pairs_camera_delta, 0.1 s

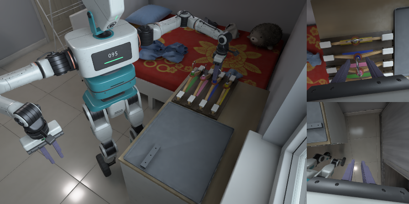R -391 223 842, 2 71 71, -73 49 -48, 26. L 406 -173 1351, 2 71 70, -52 61 -60, 62. Base. Camera 1772, -2 -71 -70

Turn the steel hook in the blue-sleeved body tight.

R: position x=+0 y=+0 z=+0 | L: position x=+0 y=+0 z=+0 grip=+1 | base forward=+0 left=+0 turn_left=+0.0
